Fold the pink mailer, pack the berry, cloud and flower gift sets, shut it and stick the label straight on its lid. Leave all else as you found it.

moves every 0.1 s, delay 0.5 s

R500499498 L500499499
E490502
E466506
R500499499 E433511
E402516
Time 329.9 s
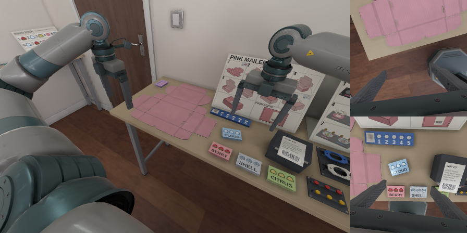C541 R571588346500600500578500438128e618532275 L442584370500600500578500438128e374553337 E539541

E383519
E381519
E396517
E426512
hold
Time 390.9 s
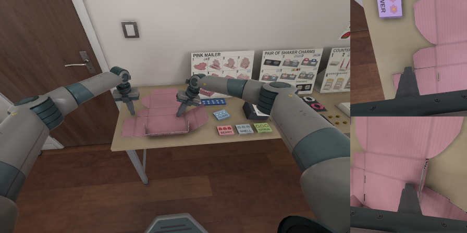C548 R504662398462592496592539509000e586577341 L435657398501600500599499510000e395578323 E495548

L501514500
L502518499
L503517498
L503512495
L504507494
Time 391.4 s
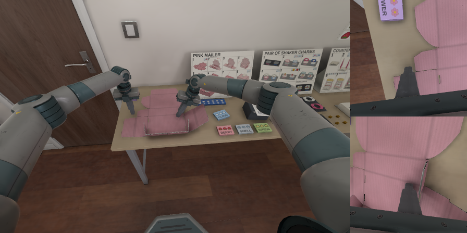C548 R504662398462592496592539509000e586578341 L434658399500600500599500510000e397578324 E495548

R500515498 L508503495
R499515498 L512503497
L512503499
L510502500
L508500500
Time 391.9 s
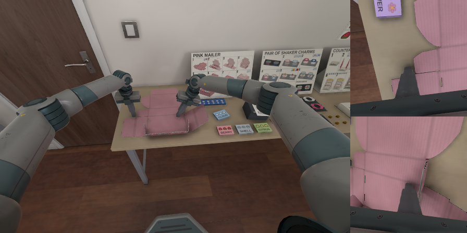C548 R504662398462592496592539509000e586578341 L435663398500600500599500510000e398581323 E495548

L508497500
L508494500500500497500
R498514498 L509491500501500496500
L509488500501501491500
L510488500501501487500
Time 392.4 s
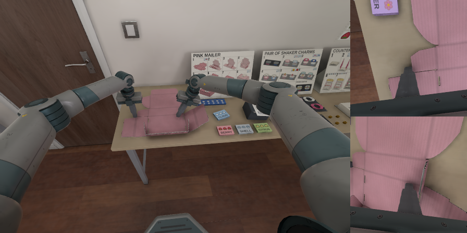C548 R504662398462592497592538509000e586577341 L437663397499600500599501510000e399581324 E495548

L510488500501500481500
L511489500502500477500
L513489500502500475500
L514489500503500474500
L515489501503500473500e483514485
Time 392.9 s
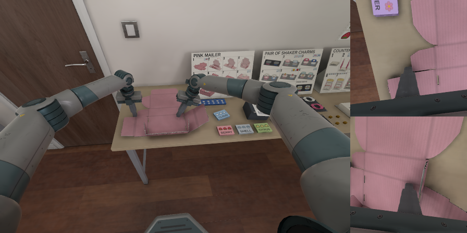C548 R504662398462593496592538509000e586577341 L438661397501600501599499510000e397581323 E495548

L517490501503500473500
L519490501502501474500
R499514498 L521490501502501476500
R500514498 L524490501501500482500
L528490502501500489500
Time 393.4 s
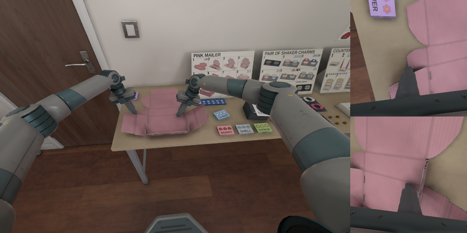C548 R504662398463593497592538509000e587577341 L440657397528596503595472510000e388584317 E495548

L532492502500500497500
L534496502500500503500
L527498502
R501515498 L514496502500500504500
L496497501499500509500
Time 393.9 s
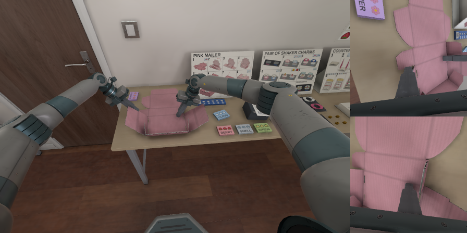C548 R504662398462593497592538509000e586577341 L444652398557582506581442508000e384589312 E495548

L482497501498500515500
L472500503498500521500
L466505506498500523500
L464514508497500525500
L466523508497500525500
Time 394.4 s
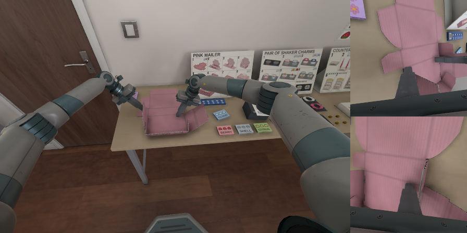C548 R504662398462592497592539509000e586577341 L454649398557582506581443508000e387589314 E495548

L472530506497500526500e528490517
L479533502498500525500
L487529501498500521500
L493524500499500516500
L500515500
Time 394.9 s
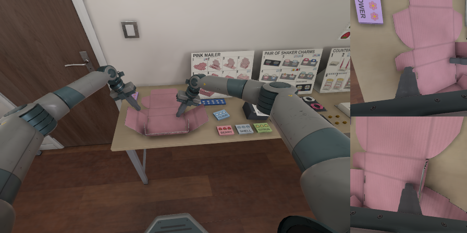C548 R504662398462592497592539509000e586577341 L444650400535594504593465509000e389582319 E495548

L504508500500500505500
L507503500
L509503501
L509503501
hold
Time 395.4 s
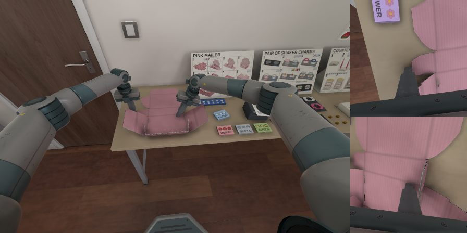C548 R504662398462592497592539509000e586577341 L436662401505600500599495510000e399580324 E495548

hold
hold
L507499501500500498500
L507494501500500497500
L508490501500500496500
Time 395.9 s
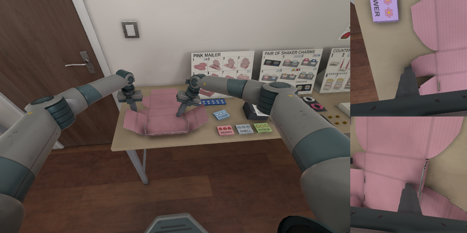C548 R504662398462592497592538509000e586578341 L437663401499600500599501510000e402580326 E495548

L509485501
L511482501501500495500
L512480501501500494500
L515479501501500494500
L518480501501500494500
L523480502500500494500
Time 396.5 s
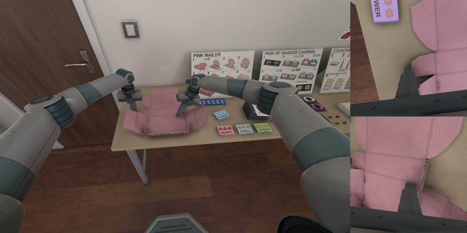C548 R504662398462592497592538509000e586577341 L438662401500600500599500510000e402580325 E495548

L527481502
L532484503e514491507
L536488503
L537492504
L538495504
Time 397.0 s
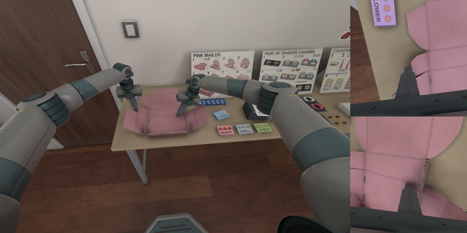C548 R504662398462592497592538509000e586578341 L441653402506600501599494510000e400576326 E495548

L539502504
L539508504
L537515503
L533520503
L528524503
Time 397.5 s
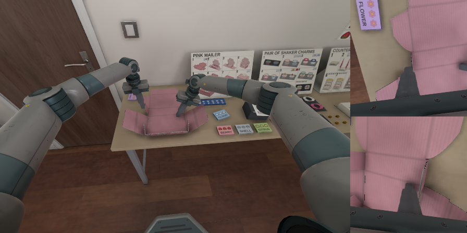C548 R504662398461592497592539509000e586577341 L453648403508600501599492510000e405574328 E495548

L522526502
L515525502
L509523501
L505516500
L500507500
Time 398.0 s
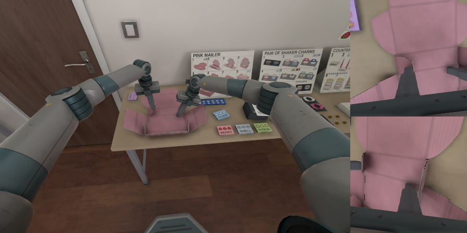C548 R504662398461592497592539509000e586577341 L468653404508600501599492510000e419577331 E495548

L495489499
L488474499e483485500
L477462498e472479500
R501513498 L468458498e465476497
R501504498 L466463497
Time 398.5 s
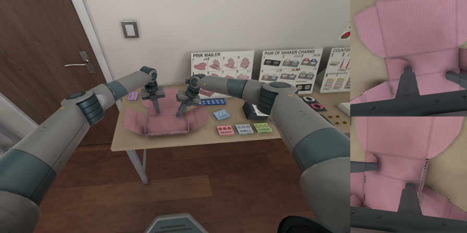C548 R504662398461592497592539509000e586578341 L472660405508600501599492510000e425581331 E495548

R499495496500500498500 L470469498500503499500
R492493485500500494500 L482475499499518499500
R483493471501500490500 L492480498499535499525
R476495459502499486500 L500482496499547499500
R475496458502500486500 L502484495499553499540
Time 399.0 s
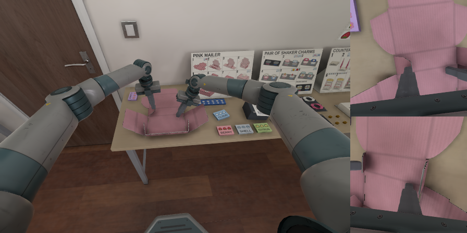C548 R504662398461592497592539509000e586577341 L465649404508600502599491510000e417576331 E495548

R481502469501500489500 L502486494499555498532
R490508483 L501489494498557498540e522489506
R497515493 L498494493499557499533
R500517497 L495499493499557499540
R500516498 L492503492499557499534
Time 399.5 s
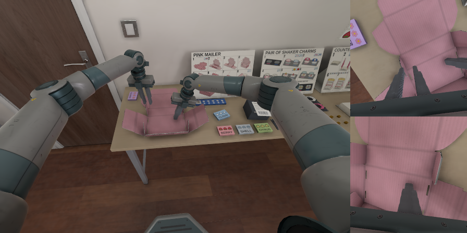C548 R499660388472596497595528510000e585573341 L460640402510600497596490474038e411570329 E495548

L490506493499554498500
L492506495499539499500
hold
hold
L499501500500503500500
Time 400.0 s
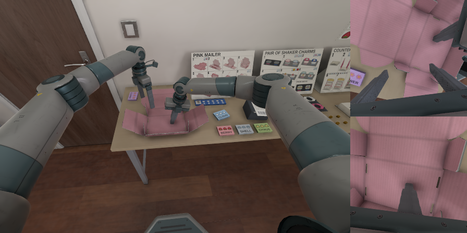C548 R495662383479598499597521510000e579571343 L459637401506599489550487414124e416566332 E495548

hold
hold
hold
L500500500
hold
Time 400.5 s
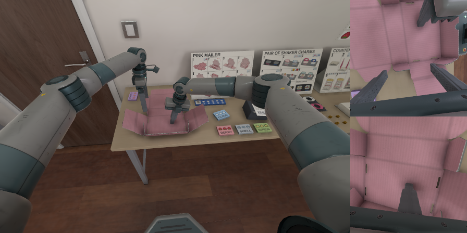C548 R495662384479598498597521510000e579572344 L457639400502599486511486402124e418567333 E495548

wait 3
L499515499
L499530498
L499538496e506517499
L499535495e504516498
L500523492
L500511489
L500500488
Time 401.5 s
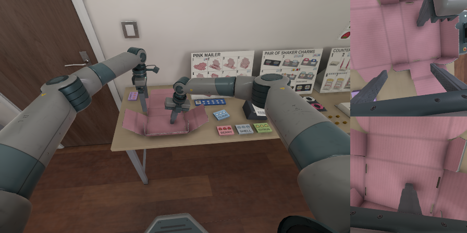C548 R495662384479598498597521510000e579572344 L457640400502599486510486401124e418568333 E495548

L500492488
L501488486
L502487483
L502486479
L502487476
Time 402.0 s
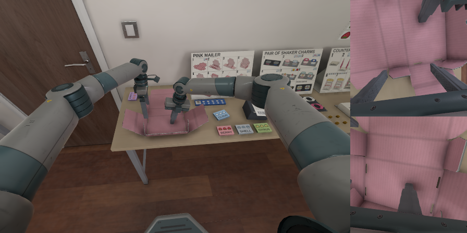C548 R495663384479598498597521510000e579572344 L457651397502599486510486401124e417573332 E495548

L502489473
L502492472
L502495472
L502499473498500500500
L502502475499500500500
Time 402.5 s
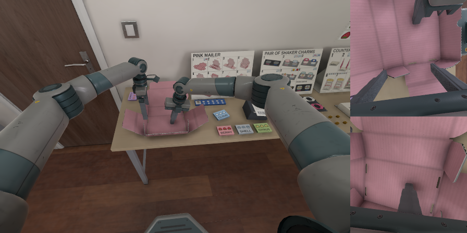C548 R495663384479598498597521510000e579572343 L458647392502599488510488401126e410572330 E495548

L502506478501500500500e485503493
L501511484506500501500
L501515489509500501481
L500516494508500501500
L501514497504501500470
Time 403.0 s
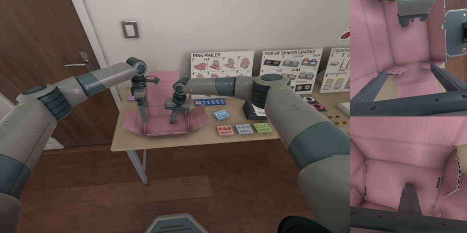C548 R495663384479598498597521510000e579572344 L458643383502599489510489401125e401572327 E495548

L501517498
L502515499500500500480
L503517499
R500512498 L503515500500500500479
R500498498 L502517500
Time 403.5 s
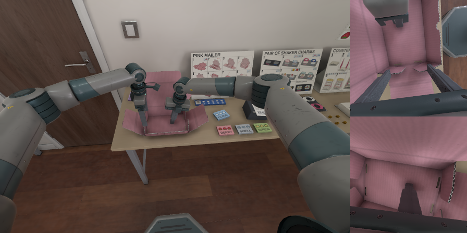C548 R495663384479598498597521510000e579572344 L459644378500600499510499401105e395572324 E495548

R501480497e504485502 L501513502500500499481
R506460497 L500515501
R513441497500500501507 L499513501
R520434497500500504500
R526436497499500506500
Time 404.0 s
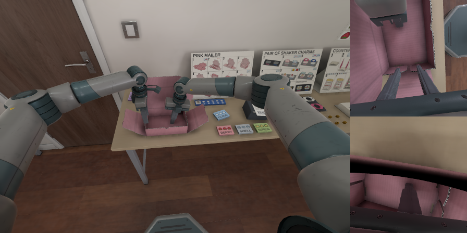C548 R495662385479598498597521510000e579572344 L460647378500600500510500400039e395574324 E495548

R539450500499500508500 L499512500
R552466503498499509504
R562480505498499510500
R567490506498500510503e560504471
R569494507499500510500
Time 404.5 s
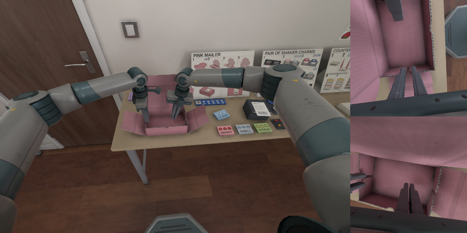C548 R498648383478598499597522510004e585562344 L461649378501600500510500400018e395575324 E495548

R569496507499500510500
R570496507499500509500
R570500506499500509503
R565510506499500509500
R558525505499500508500
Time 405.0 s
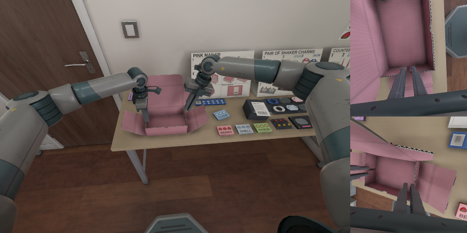C548 R518634384466594497594534510008e608558336 L460649378500600500510500400017e395575324 E495548

R543542504e512522486
R527554503500500502503e502525493
R501559500e490526503
R481555498
R477539498
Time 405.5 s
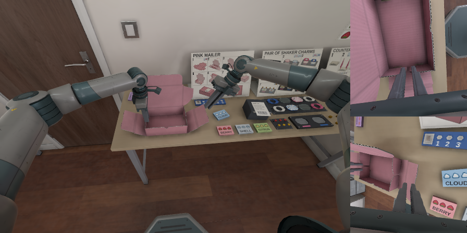C548 R546633387454589496588546509011e627562323 L460649378500600500510500400017e395575324 E495548

hold
hold
hold
hold
hold
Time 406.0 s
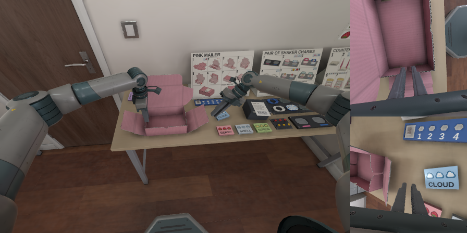C548 R554652388450586495586550509014e628572320 L460649378500600500510500400017e395575324 E495548

hold
hold
R498500500
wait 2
R483490498500500500503
R468480497500500500508
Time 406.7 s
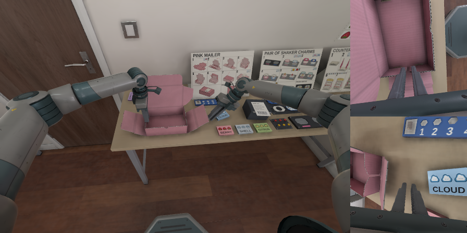C548 R551658387450587496586550509014e626575321 L460649378500600500510500400017e395575324 E495548

R461473496
R462473497500500500509
R465475497499500502500
R466477497499500503508
R465482496499500504500
R465486496499500504507e487495511
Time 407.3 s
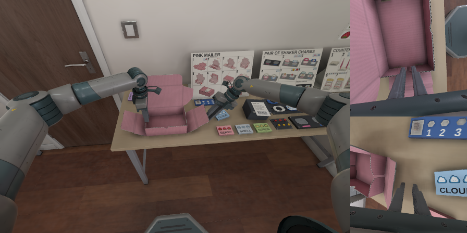C548 R545654387450587496586550509022e625574322 L460649378500600500510500400017e395575324 E495548

R465490496499500505500e487498510
R466493497499500506503e488505507
R469497497499500507500e490511504
R471501498499500509496e490515503
R474505498
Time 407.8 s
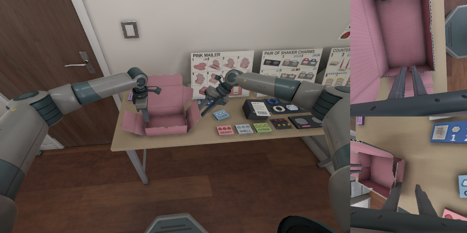C548 R532645386448585495585553508046e621571326 L460649378500600500510500400017e395575324 E495548

R476509498
R477511498501500498500
R479513498501500490497
R483515497502499480500
R487517498503499472500
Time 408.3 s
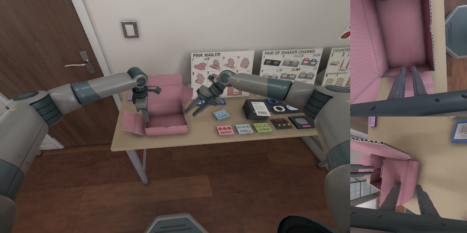C548 R519643384440580494580560508044e617572328 L460649378500600500510500400017e395575324 E495548

R493519499503500469500
R497519500503500469500
R500520501503500472500
R501522501503500474497
R502523501503500476500
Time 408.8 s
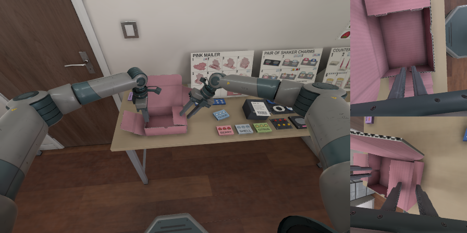C548 R512648384448586495585552508041e611572332 L460649378500600500510500400017e395575324 E495548

R502522501503500479500
R503517501502500485500
R505511501501500492494
R507506501
R507503501500500499486
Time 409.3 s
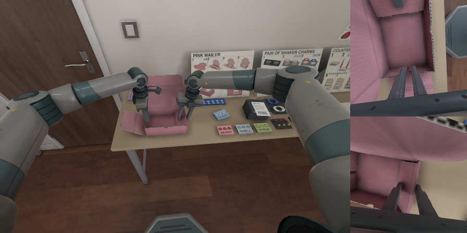C548 R511655383484599498598516510038e593564342 L461649378501600500510500400017e395575324 E495548

R508501501
R508502501500500499490
R507502501501500499490
R505503501501500498490
R504503500501500498492
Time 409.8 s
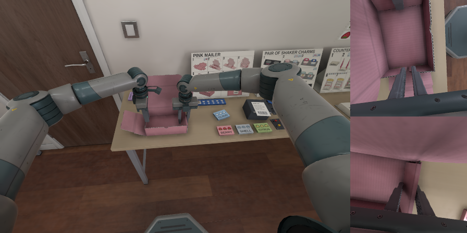C548 R512660383499600500599501510028e582563344 L461649378501600500510500400017e396575324 E495548

R502503500500500499494
R501503500500499499497
hold
R500503500500499500497
R501503500500499500504
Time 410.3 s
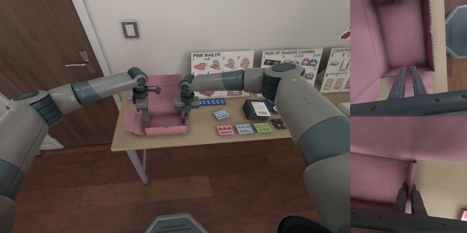C548 R514660384499600500600501510010e584563344 L461649379501600500510500400017e395575324 E495548

R502506500
R503510500
R504514500
R505517500
R505519500
R505519500499499500504
R505517500499499500500
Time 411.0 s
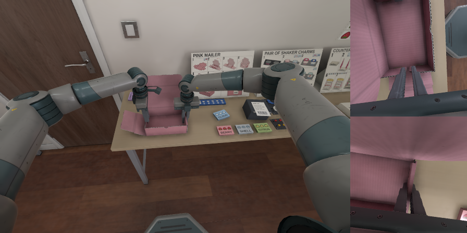C548 R514660384500600500600500510009e584563344 L461649379501600500510500400017e395575324 E495548

hold
hold
R502511500e495504501 L495493500
R499511500 L490475501499499500503
R498510500 L482458500498494499500
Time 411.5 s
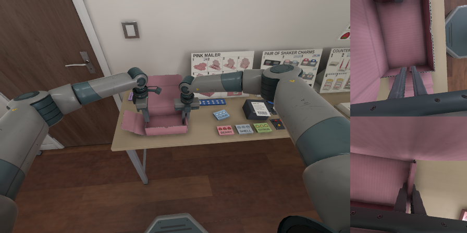C548 R515662385500600501600500509010e584564345 L461649379501600500510500400017e396575324 E495548

L474449499497487496500
L462457497493472492500
L450471496489457487497e456492475
L442485495487447484500
L437494495486442483500
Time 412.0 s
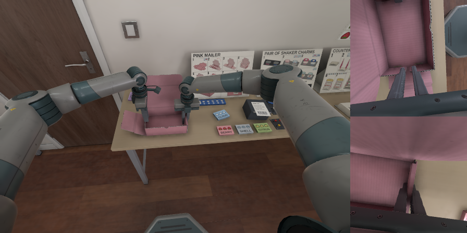C548 R515663384499600500600501510009e583564344 L459647379501600500510499400020e395574324 E495548

L437500494485441482500
L437505494485440482500
L444518495485440482500
L453532496486442483497e463523452
L467546498488454486500e476525462
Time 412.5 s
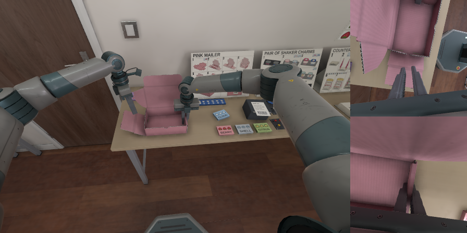C548 R514663384500600500600500510009e583564344 L444632377514599493548487413017e380568317 E495548

L482554499492468491500
L503555501496482495500
L520550502
L522535502
L515519501500499500500
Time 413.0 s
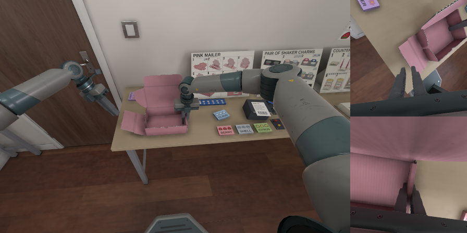C548 R515663384500600500600500510009e583564344 L421636375543590498588458479014e361575298 E495548

hold
hold
hold
hold
hold
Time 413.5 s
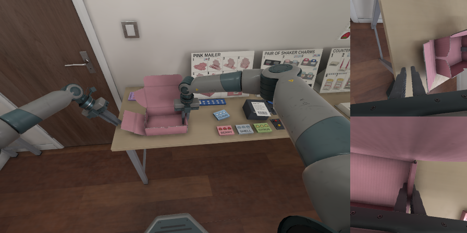C548 R515663384500600500600500510009e583564344 L421656375550586505586450508014e361585292 E495548

L501500500
L502500500
hold
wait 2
L516490502500500500503
L531481503500500500508
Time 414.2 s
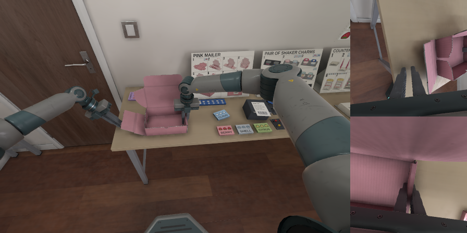C548 R515663384500600500600500510009e583564344 L422658375550586505586450508014e361586293 E495548

L539474504
L537473503500500500508
L534474503500500499500e508490514
L534477503500500497509
L535481503500500496500
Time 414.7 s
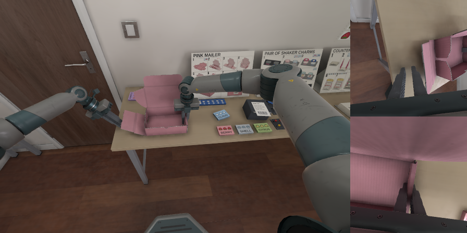C548 R515663384500600500600500510009e583564344 L425656376550586505586450508022e362586293 E495548

L534486503500500496507
L534490503500500495500
L533493503501500494503
L530498503501500492500
L528501503501500491496
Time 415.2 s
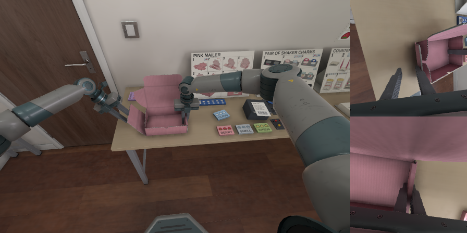C548 R515663384500600500600500509009e583564344 L439646377551586505585448508039e365583298 E495548

L526506502501500492500
L525508502500500496500
L522511502500500503500
L520513502499500510497
L517515501498501519500
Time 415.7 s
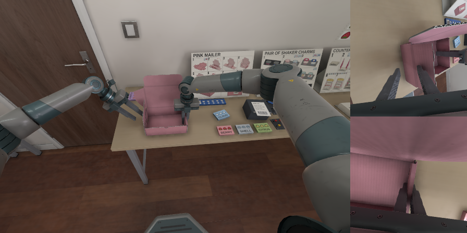C548 R514662384500600500600500509009e583564344 L452643378558581506581442508047e368584301 E495548

L512517500497500527500e532478535
L507518500497500531500
L503519501498500531500
L501521500498500529497
L500522501498500526500
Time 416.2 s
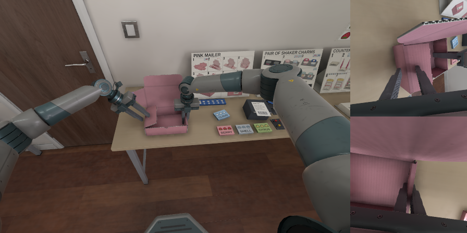C548 R515663384500600500600500509009e583564344 L460646379557582506582443508041e373588304 E495548

L500524501498499522500
L499525500498500519500
L498520500499500513500
L496515499500500507493
L494509499
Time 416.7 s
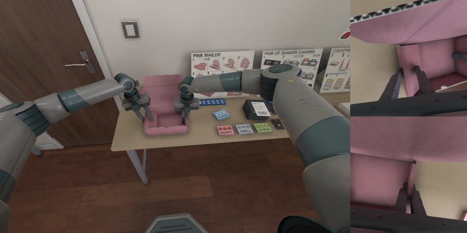C548 R514663384500600500600500509009e583564344 L462653379522598502597478509038e386580317 E495548

L494505499500500501490
L492503499500500500486
L492502499500500500490
L493503499500500501490
L495503499499500502490
